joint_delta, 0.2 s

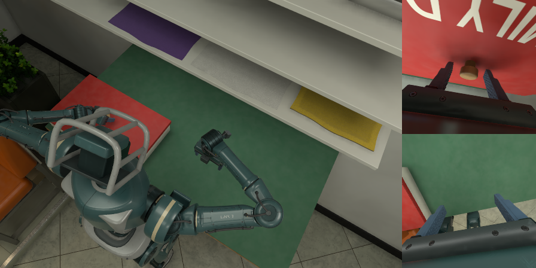R joints 122 58 -104 131 -73 86 -108, 344 -201 308, 9 3 -100, -4 -100 -3, 100. L joints 94 103 -125 134 38 -43 52, 351 389 116, 57 0 -82, 0 100 0, 63. Torso joints 443. Base. Camera -135 -390 1420, 44 22 -87, 52 -85 5

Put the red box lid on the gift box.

L496517536514550478461502 B500500500
